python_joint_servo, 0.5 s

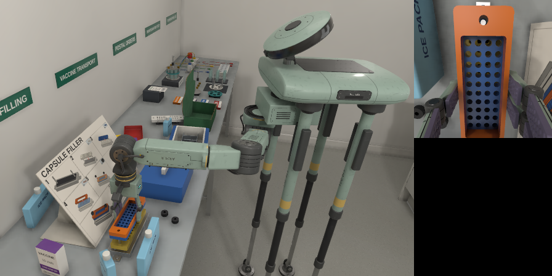R joints -74 106 91 80 74 92 -81, 716 322 89, 0 0 -100, 97 -26 0, 55. Torso joints 615. Base. Camera 585 1128 820, -12 -87 -48, -99 10 6
arm.servo_j([-1.294, 1.847, 1.582, 1.390, 1.298, 1.607, -1.410])
arm.gripper.move(0.055)
torso.move(0.615)
base.move(0.000, 0.000, 0.000)

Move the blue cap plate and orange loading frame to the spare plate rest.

arm.servo_j([-1.313, 1.932, 1.467, 1.495, 1.216, 1.695, -1.422])
arm.gripper.move(0.045)
